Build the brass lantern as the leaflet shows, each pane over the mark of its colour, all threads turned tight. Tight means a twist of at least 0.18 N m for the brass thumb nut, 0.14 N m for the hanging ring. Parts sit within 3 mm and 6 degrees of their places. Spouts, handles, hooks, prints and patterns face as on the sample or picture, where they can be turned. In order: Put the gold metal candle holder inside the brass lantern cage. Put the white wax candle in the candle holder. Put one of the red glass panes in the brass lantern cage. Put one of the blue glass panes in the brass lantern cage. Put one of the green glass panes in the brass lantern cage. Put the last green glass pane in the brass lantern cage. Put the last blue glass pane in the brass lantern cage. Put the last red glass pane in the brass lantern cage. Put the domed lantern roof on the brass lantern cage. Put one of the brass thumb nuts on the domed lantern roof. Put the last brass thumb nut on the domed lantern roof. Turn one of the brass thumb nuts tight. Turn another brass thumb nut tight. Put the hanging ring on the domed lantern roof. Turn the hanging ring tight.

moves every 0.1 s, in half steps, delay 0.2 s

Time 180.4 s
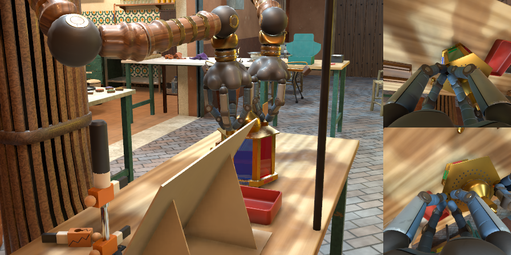C514 R524575544507600506600493495009t500485679i522501682m500514679r486498679e437509475 L554575570493600493571500430010t500515679i516502681m500485679r485500679e544464670

R498498500493408495500i496500498r503500498 L498498500507406505500
R498498500495406495500i498500499r506500497e522452482 L498500500507406505500e498516498
R498498500495406495500 L498500502507406505500
R498500500493406495500 L498498502505406505500e498512498
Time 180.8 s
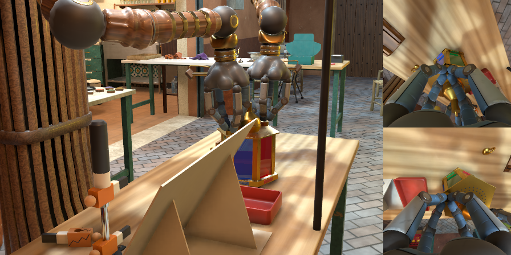C514 R524575544507600506584491553009t500485679i515500679m500514679r482500681e441498470 L554575569493600494599506484009t500515679i514500679m500486679r485500679e543466670

R498498502493406495500 L498498500505408505500
R496498501495406495500e520454491 L498498500507408507500e497516495
R496500499495408495500 L496500499507406507500
R498498498495408493500 L498500500507406505500e496516497
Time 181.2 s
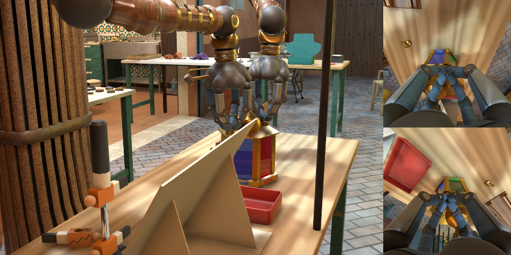C514 R524575544507600506519493598009t500485679i515500679m500514679r485500679e445488467 L554575570493600494580509560009t500515679i514500679m500486679r485500679e543468671

R498498500495406495500 L496500501507406505500
R498498500493406495500e520460500 L496498499505406505500e496516497
R498500502493406493500 L496500499505408505500
R498498502493406493500 L500498502507408505500e496516497
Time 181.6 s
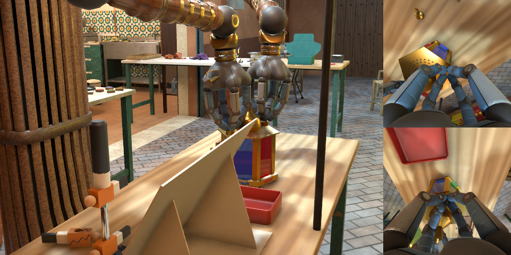C514 R524575543507600506459497591009t500485679i514500679m500514679r485500679e449480466 L553575570493600494529508595009t500515679i514500679m500486679r485500679e542471672

R498498500493408495500 L498500502507406507500
R496498499493408495500e518466503 L498498500505406505500e496518497
R498498502495406495500 L496500499505406505500
R498500500495412495500 L498500500505414505500e494520497
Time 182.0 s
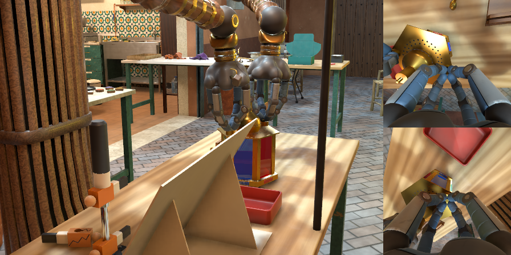C514 R524575543507600506410504543009t500485679i514500679m500514679r485500679e452472466 L553575570493600494460503591009t500515679i514500679m500486679r485500679e541475673

R498508500496446497500 L496508501503446505500
R498514500498488498500 L496512499502488500500
R498512502504538503500 L496510499498538498500
R498510502507576505500m500501501e491534502 L496510499495576495500r500501500e506490487
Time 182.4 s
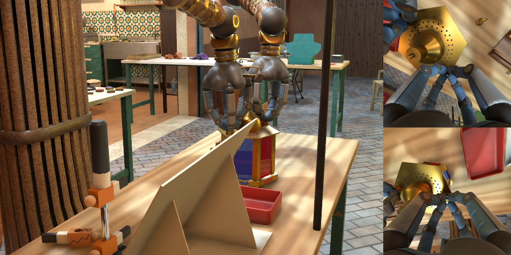C514 R524576543507600506401507493009t500485679i514500679m500514678r485500679e454468467 L554575570493600493421499561009t500515679i514500679m500486679r486499679e540478673

R500510502507594505500m499501501r501500499e489538502 L496510499493592495500m501500500e506486487
R500510502507596505500e487544502 L496510499495596495500e505488487
R500510502507596505500i501502501m499502501e485546503 L496510499495598495500i500501501e505490487
R500510502507596505500e485546505 L496510501493598495500e504492489
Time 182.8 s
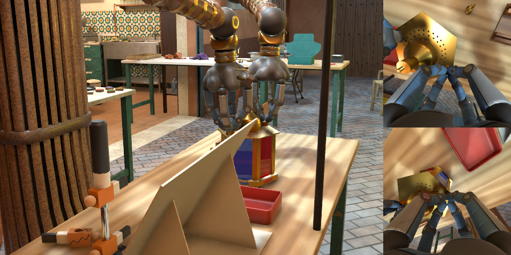C514 R524576543507600506415503553008t500486679i514499678m501513678r485501679e451475467 L553575569494600493471504596009t500515679i514499678m500486679r485501679e541474672

R500510502507598505500i501503501r501499499e485546505 L498512502493596493500r501499500e504492491
R500510502507598505500e482548507 L498512502493596493500t500499500e504492489
R500510502507596505500r502499499e482550509 L498512500495596493500i501502502e503494486
R500510502507596505500i502502502e482550509 L500512500495596493500i502503502r502498499e502494488
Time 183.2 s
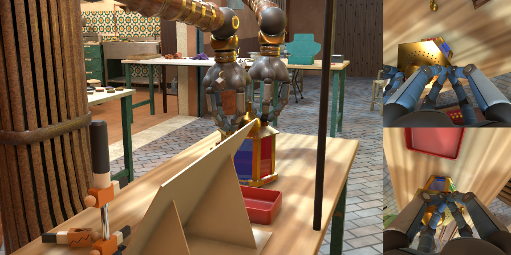C514 R524576543507600506463497593009t500486678i513500678m500514679r485500679e448483467 L553575569493600493533509594009t500514679i513498678m500486679r485501679e542470671

R500510502507596505500m499501501e482550511 L500510500493596495500e502494490
R500510502507596505500t500499501i502502502e481552513 L498510500493598495500r501499500e502494490
R500510502507596505500i503502502m500499500e481552515 L498510500493598493500e502496490
R498510500507598505500r503499499e481554517 L498510500493596493500t500501501i502503501e501496492
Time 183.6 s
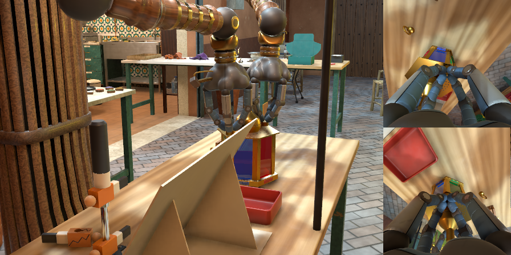C514 R524576544507600506540492591009t500486678i513500678m499515680r485500679e444492469 L553576570493600494591509541008t500513678i514499679m500485679r486500679e543467670

R498510500507598505500m501499499e480554521 L498510500493596495500i502504501e501496492
R500510502505596505500r502498500e481554523 L498510500493596495500t500502501e499498492
R498510502505596505500t500498502e481552525 L498510500493596495500e501498492
R498510502507596505500e481554527 L496510499493596495500r502500499e501500492
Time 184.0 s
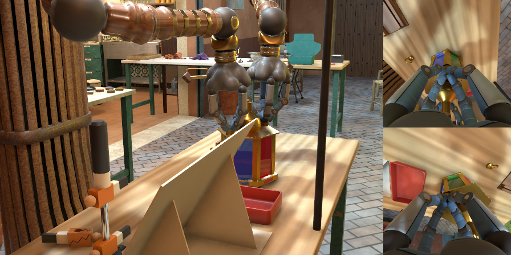C514 R524576543507600506590491542008t500487678i514500679m500514679r486501678e440503472 L553576570493600494596505472008t500513679i513498678m500485679r485500679e544465669

R498512502507588505500t500498501r501497500e481550527 L496510499493588495500i503505502e501502492
R498512502504554503500i500501500 L496510497494554497500e499506494
Rt500497501i499499499 Li504505502r502500498
R498512502502504500500r501496500 L496510499498504500500t500502500
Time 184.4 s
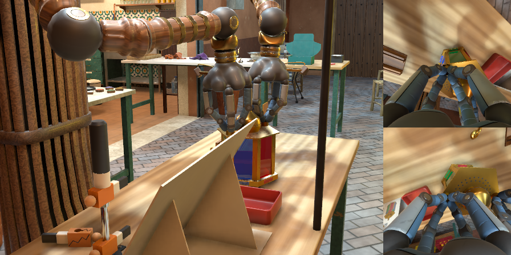C514 R524576543507600506599494487008t500486679i516502680m500514679r487501679e437511476 L553576570493600494566500425009t500514679i513499678m500486679r485500680e544463668

Ri499498499r500496500 Li504506502r503500498
Rt500498501
Rr500496501 Lt500501501i505506503
R496508501r500496501 L498508498t500499500i502503501m500502499
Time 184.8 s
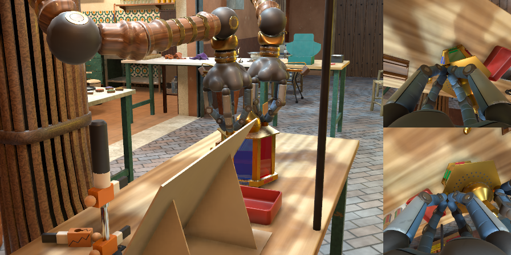C514 R524576543507600506599494484009t500486679i515500679m500514679r487501678e436511476 L553576570494600494564499423009t500515679i513500678m500486678r485500679e544463669

R496502501 L498500498t500496498i496501498m500506497r507500496
R496496501500492500500i499500500r499496501 L498494498500492502500t500493496i491501495m500511494r512500494
R496494501498458498500r499496501 L498494500502458502500m500510495r511500494
R496496501495424495500 L498494500505424505500t500502502i501501502m500499501r501501500e500502498
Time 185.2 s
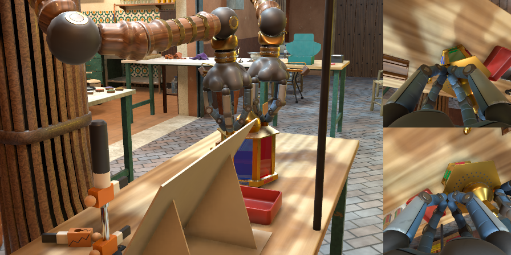C514 R524576543507600506599494485010t500485679i515500679m500514679r487500679e437511476 L553576570493600494565500424007t500513678i513500678m500486678r485500679e544463669

R496498501493410495500t500501499r499500500e522450478 L498494500505410505500t500503502
R496498499493406495500r500502499 L498494498505406505500i502501501
R498496500495406495500r501503499 L498498500507406505500
R498498502495406495500t500501500e521454486 L496502501507406507500e499518496
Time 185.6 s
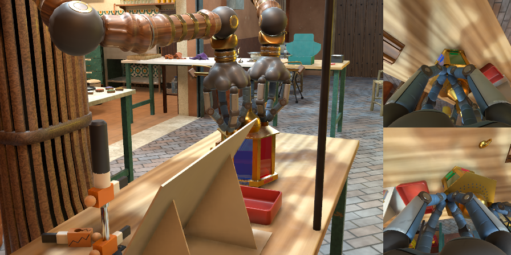C514 R524575543507600505587491548010t500485679i514500679m500514679r486498679e440501471 L554575569493600493598505478009t500514679i514500679m500485679r486500679e544464670

R498498500495406495500r500501500 L498500500507406505500
R498500500493406495500 L498498502507406505500
R498500500493408495500e520456491 L496498501505406505500e498514500
R498498500495408495500 L496498499505406505500i499500500
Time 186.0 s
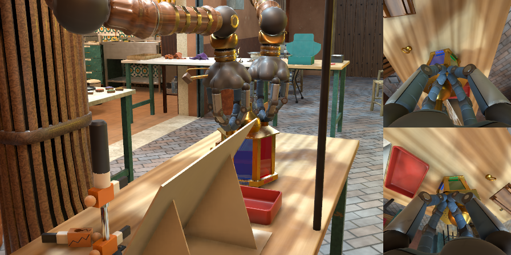C514 R524575543507600506542492590009t500486679i514500679m500514679r486500679e444492468 L554575570493600494591509540009t500515679i515500679m500485679r486500679e543467671

R498498500495406495500 L498498500507408507500e497516495
R496500499493406493500 L498500500507406507500
R498498500493406493500e519460497 L498500500507406505500e497514495
R498498502493406495500 L496500499507406505500
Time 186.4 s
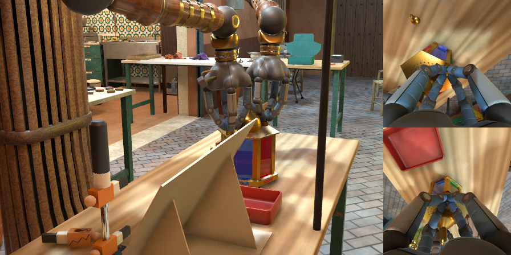C514 R524575543507600506473496596009t500486679i514500679m500514679r486500679e448482467 L554575570493600494543509590009t500515679i514500679m500485679r486500679e542470672

R498498502493406495500 L498498500505406505500e496518497
R498498500495406495500 L498500502505406505500
R496498499495406495500e516466503 L498498502507408505500e496516497
R498498500493408495500 L496498499507408507500
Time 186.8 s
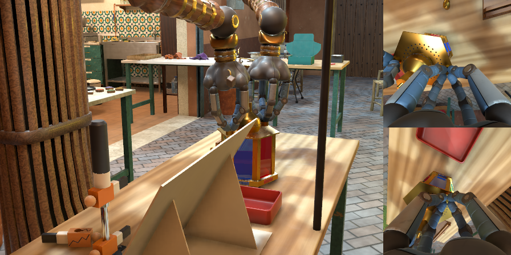C514 R524575544507600506416503555009t500486679i514500679m500514679r486500679e451474466 L554575570494600493473505596009t500515679i514500679m500485679r486500679e541473673

R498502500495420495500 L498500500505418505500e496518497
R498508502498454498500 L498510502502452502500
R498512500500496500500 L496514499500498500500
R498512502504546503500 L496512499498546498500i501499500
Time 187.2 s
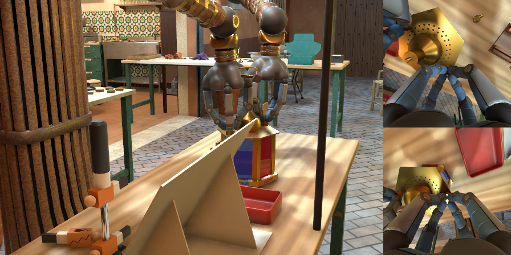C514 R524576543507600506400507495009t500486679i514500679m500514679r486500679e454469467 L553575570493600494421499562009t500515679i514500679m500485679r486500679e541476673

R498510502506582503500e489534502 L496512499495580495500r500499500e505490487
R500510502507594505500e487538502 L498512500493594495500e506486487
R500510502509596506500i501502501e487544504 L498512500493598493500m500501499e505490487
R500510502509596506500i502502501e485546503 L496512499495598493500i501500501e503494486
